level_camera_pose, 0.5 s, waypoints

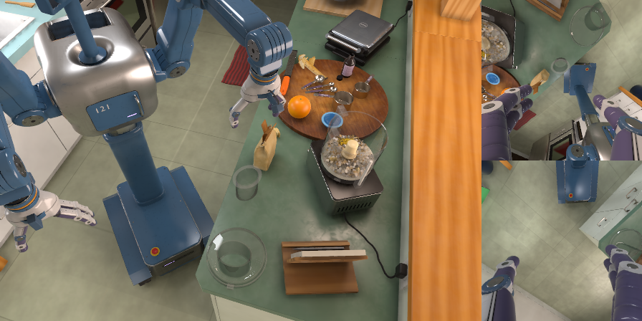R -407 720 321, 0 100 0, 88 0 47, 126, tips 0 -75 146, 12 74 147, -12 74 147. L 38 645 602, -7 99 13, -90 -1 -44, 93, tips 0 57 146, 12 -53 147, -12 -53 147. Camera 1101, 0 81 58, 100 0 0
R398680330500600500588500547126t500500500i500500500m500500500 L510661400493599513410499456093t500500500i500500500m500500500

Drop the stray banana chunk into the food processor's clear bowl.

L523680421487595527408499460064t500485500i500515500m500515500
